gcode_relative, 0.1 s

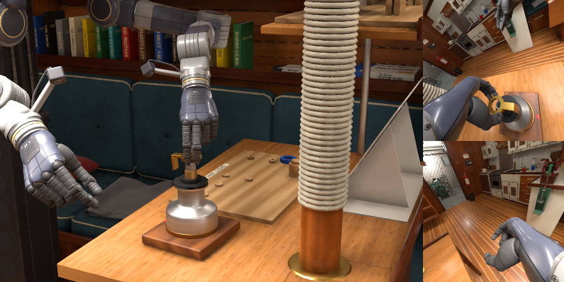R 519 -468 1084, 61 36 -71, 50 -87 -1, 20, tips 15 23 124, 15 71 125, 6 43 74, -10 41 66, -21 39 60. L 518 -135 1052, 0 0 -100, -51 86 0, 35, tips 15 -22 124, 24 -71 126, 6 -71 125, -10 -43 56, -22 -42 51. Base. Camera 1083 -1165 1440, -43 85 -29, 89 45 -1

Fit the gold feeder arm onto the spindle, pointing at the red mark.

T1 G91 G1 X0.0 Y0.0 Z0.0 A0.0 B0.0 C0.0 S19.4
T2 G91 G1 X0.4 Y-0.6 Z-3.1 A0.0 B0.0 C0.0 S20.1
